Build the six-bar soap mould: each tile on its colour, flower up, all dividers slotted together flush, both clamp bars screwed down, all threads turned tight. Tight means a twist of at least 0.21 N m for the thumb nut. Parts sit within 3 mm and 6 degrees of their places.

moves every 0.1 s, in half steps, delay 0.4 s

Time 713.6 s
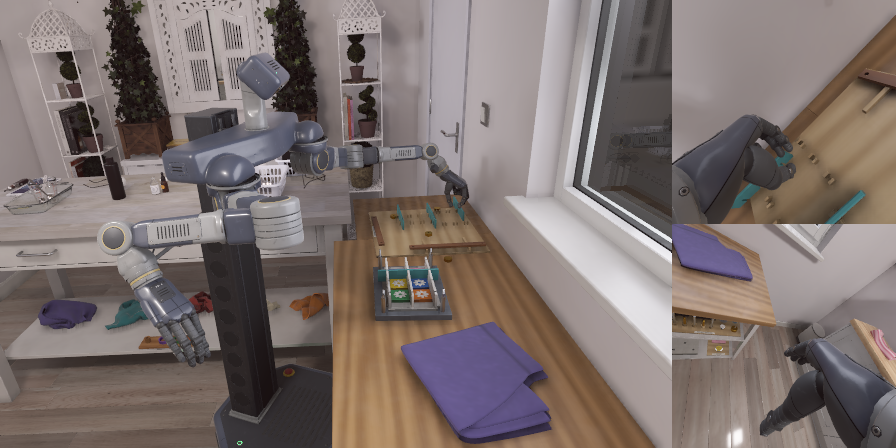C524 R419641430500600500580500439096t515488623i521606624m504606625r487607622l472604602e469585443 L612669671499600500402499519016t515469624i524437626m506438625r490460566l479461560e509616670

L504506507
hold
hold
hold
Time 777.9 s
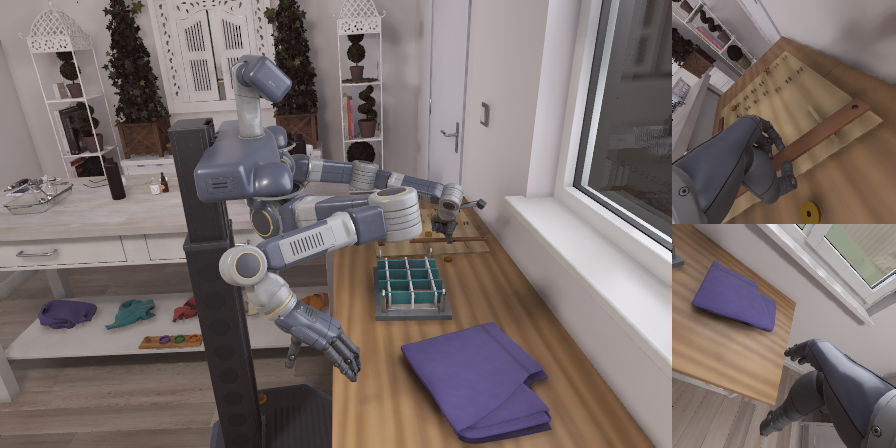C524 R487641410500600500599500486096t515488623i521606624m504606625r487607622l472604602e523584446 L588677607500600500489499401009t518470607i518438608m506456563r490458557l478459551e517617617

L475478434499546499500l501501501
L476480432499546501500
L476480432499548501500m500500501r500500501
L475480431500548500500e500486506
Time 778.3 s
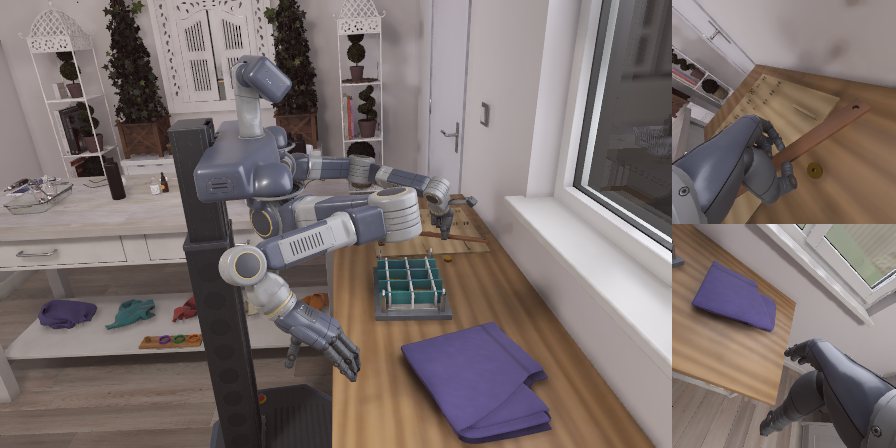C524 R487641410500600500599500486096t515488623i521606624m504606625r487607622l472604602e523585446 L584670595500600500459500409009t518470607i518438608m506455564r490457557l478458552e515615623

L475480434499546499500
L473480432499546499500
L475480434500548500500t500498498
L476480432499548501500
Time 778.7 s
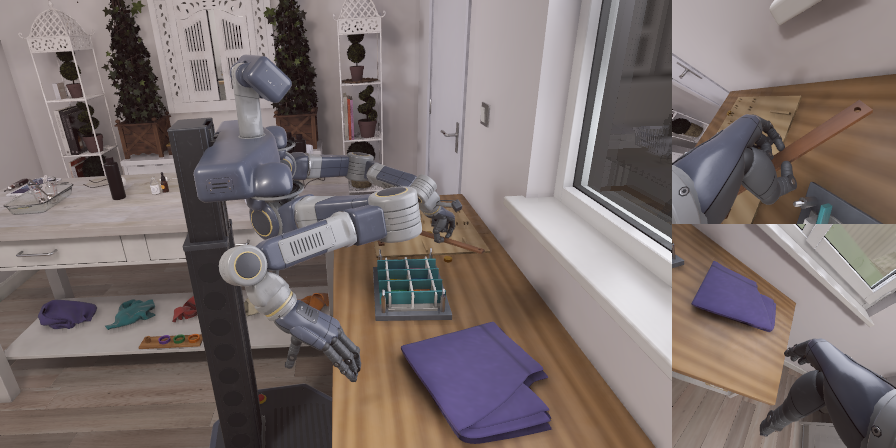C524 R487641410500600500599500486096t515488623i521606624m504606625r487607622l472604602e523584446 L579666580500600499429500430009t518470607i518438608m506456564r490458557l479459552e514613625

L475482431499548501500l500500501e504488496
L475486431500548500500e506490492
L476496435499544499500e505500490
L477506442497540500500e505504487
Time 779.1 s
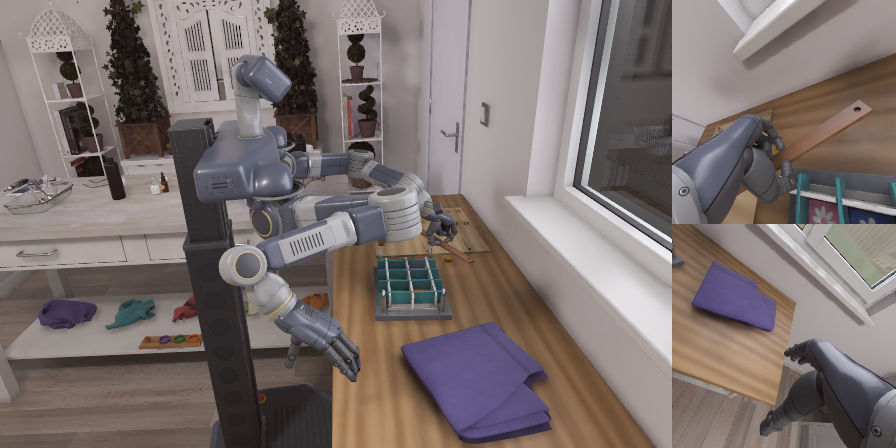C524 R487641410500600500599500486096t515488623i521606624m504606625r487607622l472604602e523584446 L573662562500600499407500464009t518470607i518438608m506456565r490457558l479459552e515610625

L482518457499530501500
L489532473500514500500
L494532487
L496518496
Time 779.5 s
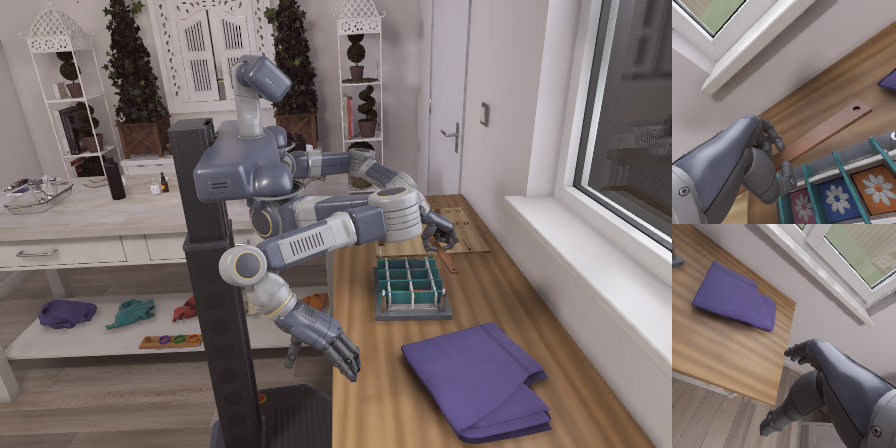C524 R487641410500600500599500486096t515488623i521606624m504606625r487607622l472604602e523584446 L568661548500600499400500498009t518470607i518438608m506456565r490457558l478459553e516609623

L497506503497500500500
hold
L499498501500500500500
hold
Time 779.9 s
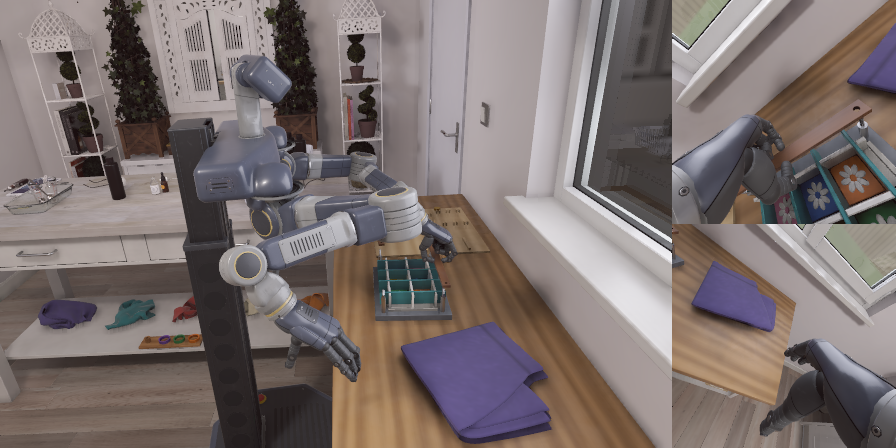C524 R487641410500600500599500486096t515488623i521606624m504606625r487607622l472604602e524584446 L567666543499600499400499504009t518470607i518438608m506456565r490457558l478459553e516612621

L499498501
hold
hold
hold
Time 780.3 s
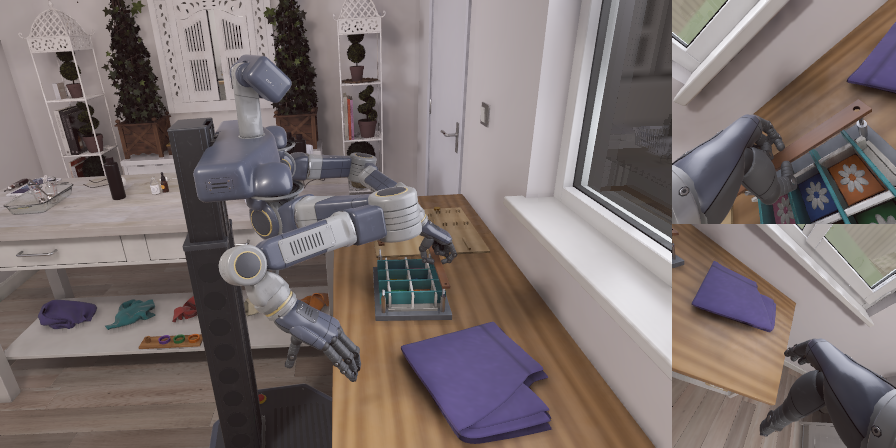C524 R487641411500600500599500486096t515488623i521606624m504606625r487607622l472604602e523584446 L567667543499600499400499504009t518470607i518438608m506456565r490457558l478459553e516613621

hold
L496500501500502497500
L494504503497504494500
L493508501497504494500
L494506503
L497504503
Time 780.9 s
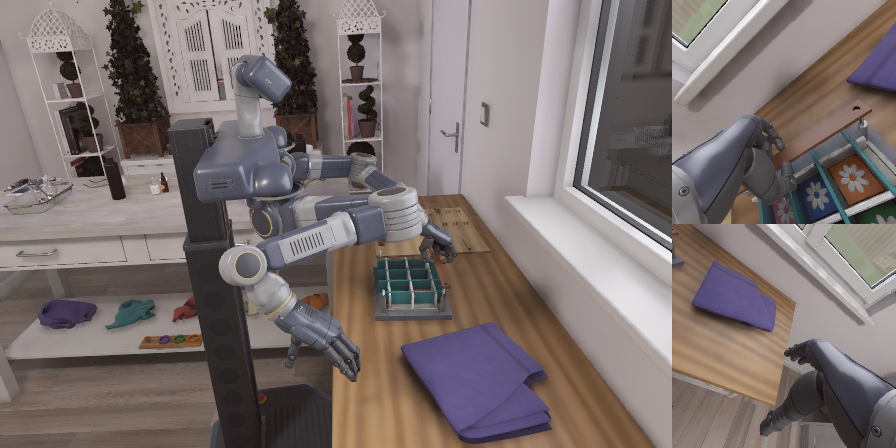C524 R487641410500600500599500486096t515488623i521606624m504606625r487607622l472604602e524584446 L567667544500600499400500505009t518470607i518438608m506456565r490457558l478459553e516613621

L499504501
L499506501
L499508501
L499510501e501498499
